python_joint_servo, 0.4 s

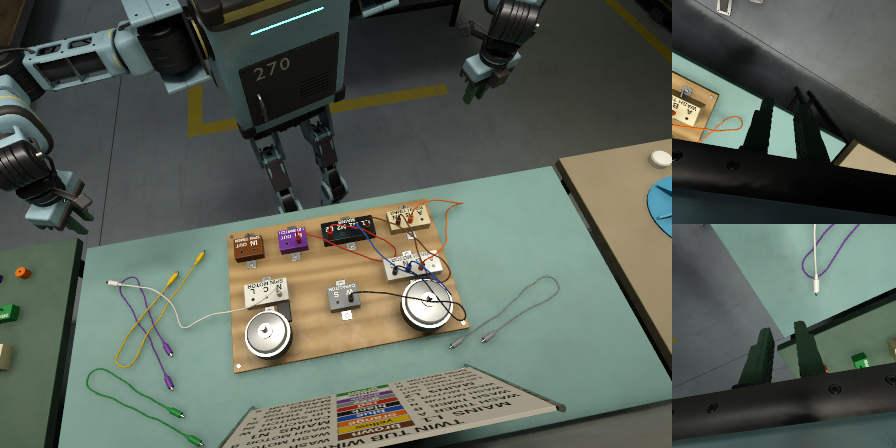R joints 105 109 -87 116 -91 99 -51, 235 -581 196, -3 -5 -100, 84 -54 0, 23. L joints 135 63 -120 112 110 -91 44, 377 340 235, -15 0 -99, 1 100 -1, 23. Torso joints 502. Base. Camera 868 -250 916, -44 18 -88, 46 88 -5
right.servo_j([1.837, 1.903, -1.524, 2.022, -1.590, 1.721, -0.886])
right.gripper.move(0.023)
left.servo_j([2.356, 1.095, -2.089, 1.951, 1.926, -1.596, 0.766])
left.gripper.move(0.023)
torso.move(0.502)
base.move(0.000, 0.000, 0.000)

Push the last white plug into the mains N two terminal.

right.servo_j([1.836, 1.887, -1.525, 2.014, -1.591, 1.722, -0.880])
left.servo_j([2.347, 1.085, -2.090, 1.932, 1.926, -1.593, 0.755])
base.move(-0.044, -0.009, 0.001)
